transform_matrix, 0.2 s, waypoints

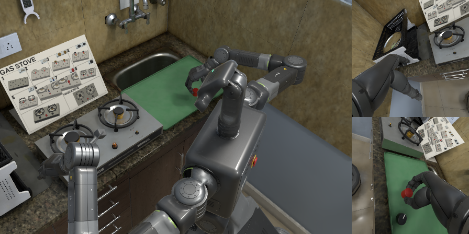R 287 -459 918, 0 -1 -100, 84 54 -1, 21, tips 15 27 124, 24 64 126, 5 62 125, -10 41 57, -22 42 51. L 393 308 1112, 0 0 -100, -100 0 0, 96, tips 15 12 123, 21 -106 124, 4 -106 125, -13 -107 122, -28 -104 102. Base. Camera -129 724 2039, 27 -63 -72, -89 -45 6
right matrix: -0.542 0.840 -0.002 0.287 0.840 0.542 -0.006 -0.459 -0.004 -0.006 -1.000 0.918; gripper: 0.021; thumb: 0.015 0.027 0.124; index: 0.024 0.064 0.126; middle: 0.005 0.062 0.125; ring: -0.010 0.041 0.057; little: -0.022 0.042 0.051
left matrix: 0.001 -1.000 -0.001 0.393 -1.000 -0.001 0.000 0.308 0.000 0.001 -1.000 1.112; gripper: 0.096; thumb: 0.015 0.012 0.123; index: 0.021 -0.106 0.124; middle: 0.004 -0.106 0.125; ring: -0.013 -0.107 0.122; little: -0.028 -0.104 0.102
base: 0.000 0.000 0.000

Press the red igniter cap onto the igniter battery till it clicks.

right matrix: -0.528 0.849 0.001 0.307 0.849 0.528 0.004 -0.406 0.003 0.003 -1.000 0.926; gripper: 0.006; thumb: 0.019 0.056 0.114; index: 0.021 0.049 0.120; middle: 0.005 0.051 0.120; ring: -0.010 0.043 0.056; little: -0.021 0.041 0.052
left matrix: 0.001 -1.000 0.000 0.393 -1.000 -0.001 -0.001 0.308 0.001 0.000 -1.000 1.112
